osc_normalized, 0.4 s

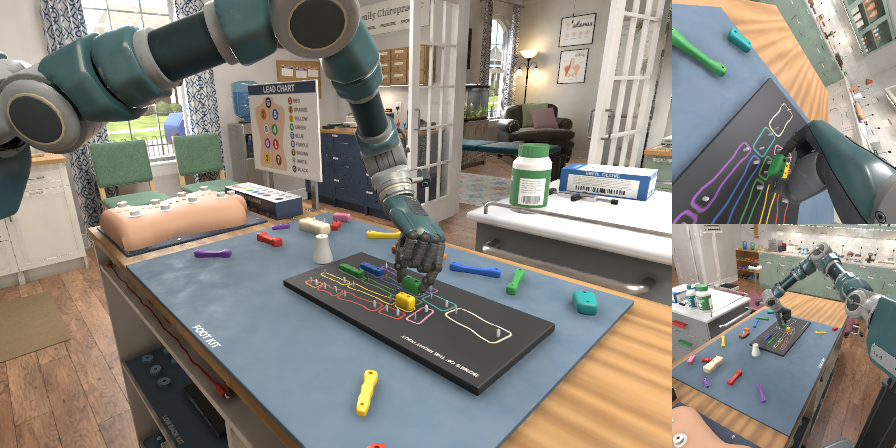R 150 -636 63, -17 20 -96, -77 -63 0, 18, tips 16 24 124, 16 68 126, 7 45 63, -10 42 56, -22 42 51. Base. Camera -478 -523 362, 95 2 -30, 1 -100 -4

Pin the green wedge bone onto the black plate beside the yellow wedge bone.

[0.008, 0.005, -0.041, 0.001, 0.000, 0.014, 0.95, 0.000, 0.000, 0.000, 0.000, 0.000, 0.000, 0.000, 0.000, 0.000, 0.000, 0.000, 0.000, 0.000, 0.000, 0.000, 0.000, 0.000, 0.000]
